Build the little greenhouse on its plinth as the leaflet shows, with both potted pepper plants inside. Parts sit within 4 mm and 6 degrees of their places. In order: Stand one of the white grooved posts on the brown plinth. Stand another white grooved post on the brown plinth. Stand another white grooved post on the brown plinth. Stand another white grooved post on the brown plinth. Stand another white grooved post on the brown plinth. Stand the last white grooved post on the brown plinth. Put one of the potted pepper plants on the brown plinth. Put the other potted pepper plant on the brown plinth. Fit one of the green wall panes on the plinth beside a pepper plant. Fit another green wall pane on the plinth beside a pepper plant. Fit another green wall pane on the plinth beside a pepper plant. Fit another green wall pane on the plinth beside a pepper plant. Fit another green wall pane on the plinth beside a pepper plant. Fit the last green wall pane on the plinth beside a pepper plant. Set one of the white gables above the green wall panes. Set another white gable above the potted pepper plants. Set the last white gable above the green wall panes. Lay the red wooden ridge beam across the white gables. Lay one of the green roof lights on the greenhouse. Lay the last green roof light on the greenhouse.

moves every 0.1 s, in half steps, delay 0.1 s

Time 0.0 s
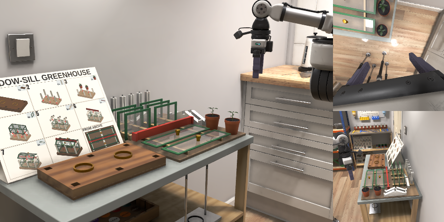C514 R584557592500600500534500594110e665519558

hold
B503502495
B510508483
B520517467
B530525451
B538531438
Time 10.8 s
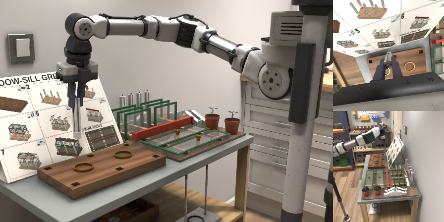C514 R432572517487598512569500572017e514518560

R446534406e435522423
R448532410e441522421
R455528424
R465522441
R480512468
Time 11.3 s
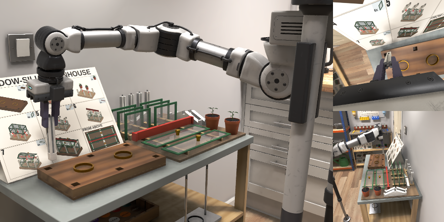C514 R420579498488599512570500571017e502523544

R490506485
hold
hold
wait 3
R503508501
R504516500
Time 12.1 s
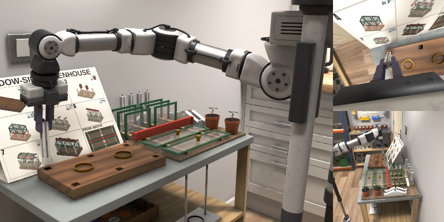C514 R419581495487598512570500571017e500525540

R503520501
R502520499
R500524500
R500526500
R498526501e501504502
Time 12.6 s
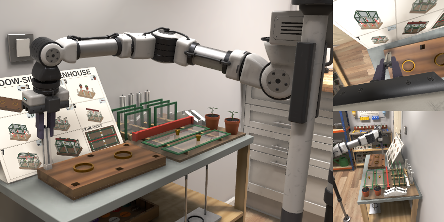C514 R419586495488599512570500571017e499528541

R500520500e500500500
R500512500e501502502
hold
hold
R498502501500500500513
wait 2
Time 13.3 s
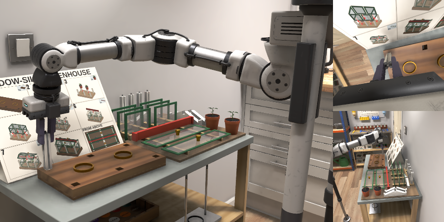C514 R419589495488599512570500571017e499528541

hold
hold
hold
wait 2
R500482500
R500462500500500500516
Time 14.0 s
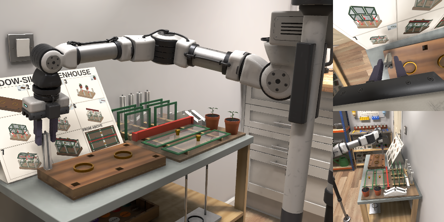C514 R419589495487598512570500571030e499528541

R502432503
R505414508e511456498
R516402525e520448513
R526406545e532452532
R537424566e546460554
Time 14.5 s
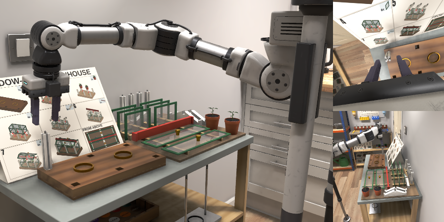C514 R421570498487598512570501571046e503518544

R544442581498500501500e554468567
R551460593e562476577
R552472597498498501500e568484578
R551484600e567492573
R550490601498500501500e571498571
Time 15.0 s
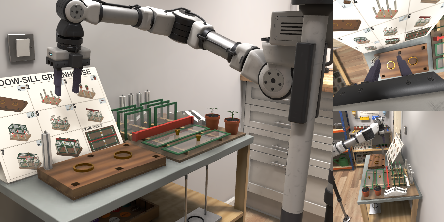C514 R433558519485598511569502572046e519512562

R551496603497500499500e573502567
R549502604e574506562
R544506604498498501500e570510555
R543508605e570514551
R539510608498500501500e567518546
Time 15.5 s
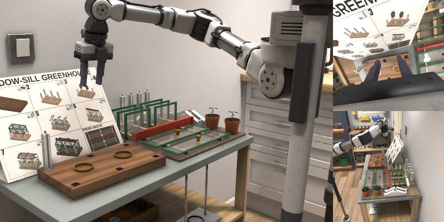C514 R444558545484598509569504572046e537514577

R536512610498500501500e562518539
R529514610e554522532
R525516612498500501500e548520527
R516516613498500501500e537522522
R509520612e524522516
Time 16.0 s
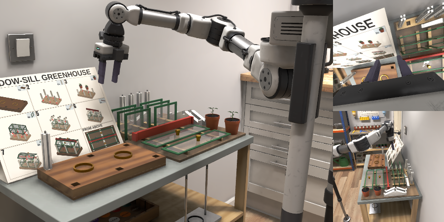C514 R452561573483598507569507573046e551519585

R493524609498498501500e504526510
R478530604e482528502
R460538591e462530493
R450546574501500502500e449532487
R456552547e458532489
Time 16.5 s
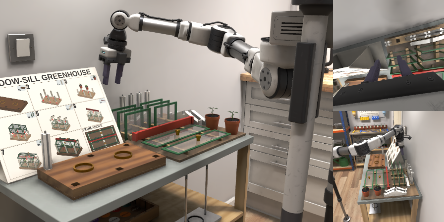C514 R449567596482598506568508573046e548525586

R472554523e475528494
R488538507
R497518502
R500506500500500500500
hold
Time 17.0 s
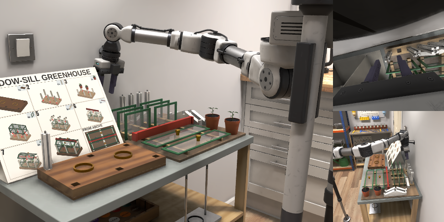C514 R443577603481598506568508573046e542531584

R499500498
hold
hold
hold
hold
R500518500
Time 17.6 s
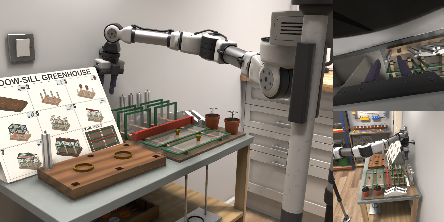C514 R443578603482598506568508573046e542531584

R500536500
R500552500
R500552500
R501538497
R500520500
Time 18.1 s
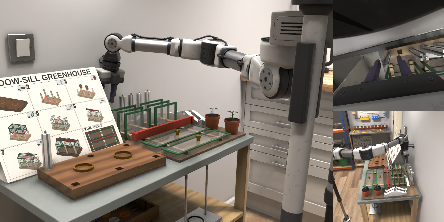C514 R443587602482598506568508573046e542536585

Re497496499
R500502500
hold
R500500500498502501460
R500500500498502501460
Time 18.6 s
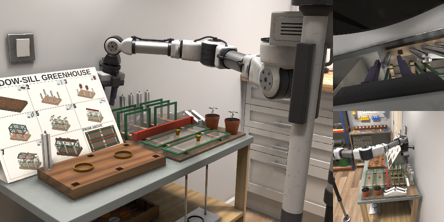C514 R443589602482598506568508573046e543536585

R500500500500500500460
hold
hold
R500500500500500500464
hold
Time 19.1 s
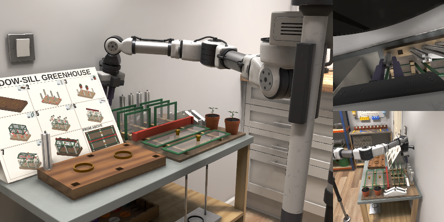C514 R443589602481598506568509573018e543536585

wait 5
R500482500
R500460500
R500432500
R502416499e495456492
R510400494e502444492
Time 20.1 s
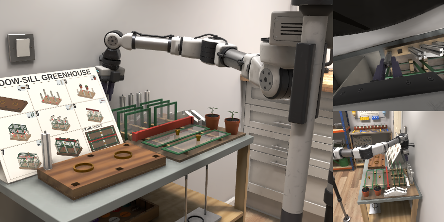C514 R443580602481598506568509573017e542531584

R524394485e516442495
R544404465e536450505
R558424442e557456511
R559450418501502497500e557466511
R550472400e546472506
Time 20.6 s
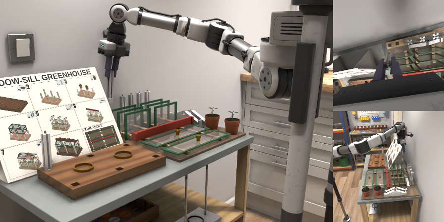C514 R450559596481598506568508573017e549521585

R536490385
R524502381501500497500
R512510377
R505516376e478486488
R499520378499500498500e469484484
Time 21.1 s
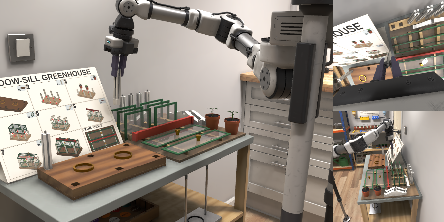C514 R459556569483598508569506572017e555516585

R495524380e457488480
R491526380502500499500e447492476
R486530381e439494470
R485530382502500499500e430514471
R483532383e420530467
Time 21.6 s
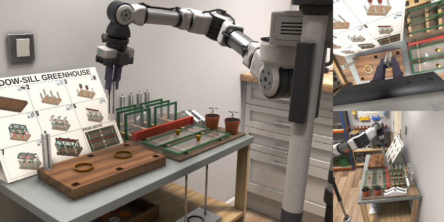C514 R458562539484598509569504572017e544513580

R481532384
R479532383502502499500
R479530383
R477530385e422504433
R475532386500500500500e426504428
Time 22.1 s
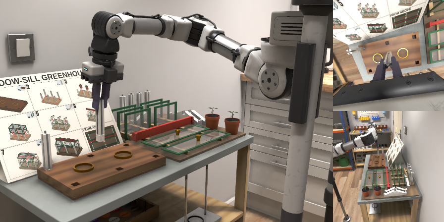C514 R453570509486598510570502572017e524517568

R474530384e426508419
R472530385501500497500e431512416
R473530389e436514413
R476526406e449514423
R482520426e463512438
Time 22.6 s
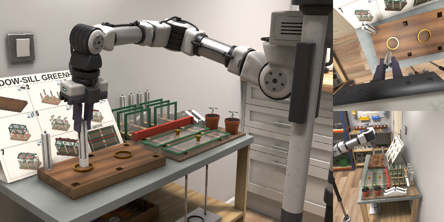C514 R446577481488599511570500571017e506519548

R488512455
R493506478
R498502494
R499500498
hold
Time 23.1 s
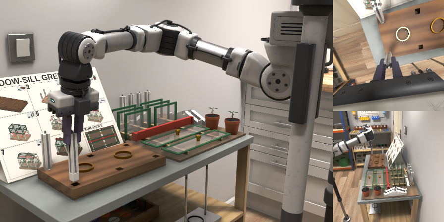C514 R444580470487599511570501571017e500521539

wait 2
R502506499502500499500
R504514500
R503520498502502499500
R502520499
R500524500
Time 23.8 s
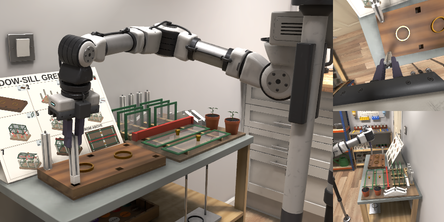C514 R444583470488599512570500571017e500522539

R501528502
R501526502
R500520500
hold
hold
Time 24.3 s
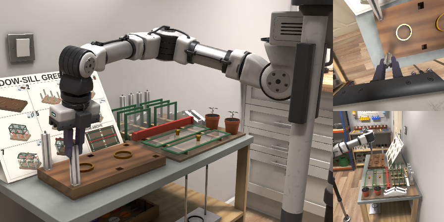C514 R444589470488599512571500571017e499526539

R500504500500500500513
hold
hold
hold
hold
hold
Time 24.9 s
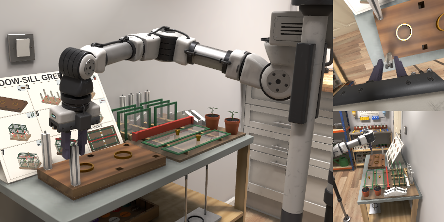C514 R444589470488599512571500571030e499526539

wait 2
R500482500
R499458503e506472498
R501428509
R505410518
R511412547
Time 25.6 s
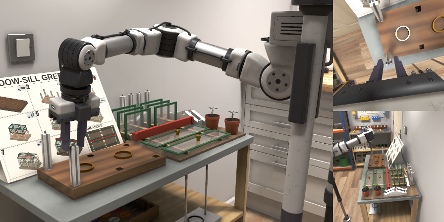C514 R444582471488599512570500571030e500522539

R516426578e543464558
R519448601500498500500e556468574
R522466609
R520482615
R521492617
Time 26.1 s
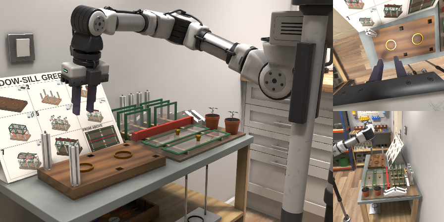C514 R448565490487598512570501572030e511514553

R520498618e566504572
R518502619e568504566
R516504620e569506561
R515508618
R515512618502498499500
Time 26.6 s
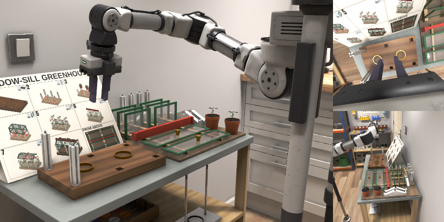C514 R453564519487599512570501572030e528515571

R512514617
R512514620e561518540
R511516618500500500500e557518535
R511516618e554516530
R508518618e547520525
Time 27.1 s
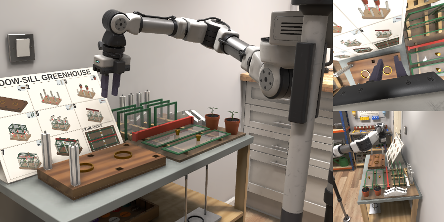C514 R456568548487598512569500572030e543520582

R506516619e542518521
R505516617e535522518
R505516617e527516513
R504518618500498500500
R502516619
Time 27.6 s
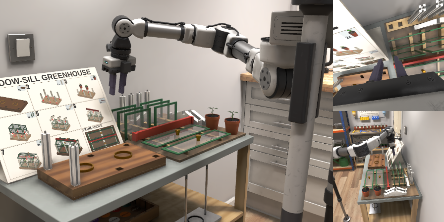C514 R458572581487599511569501573030e554526588

R501516618
R500516616e497514502
R498514613e492508498
R497512596
R497510575
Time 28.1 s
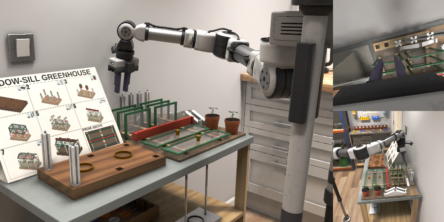C514 R458576610487599511568501573030e553530588

R497506544
R499502522
R499500506
hold
hold
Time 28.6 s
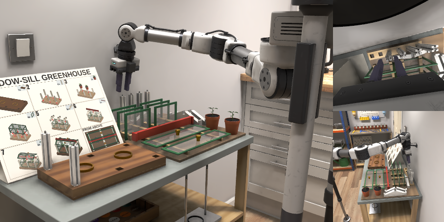C514 R457577618487598511568501573030e551531588

R500500500500498500500
hold
R500500500
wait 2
R499518498
R498538501500498500500
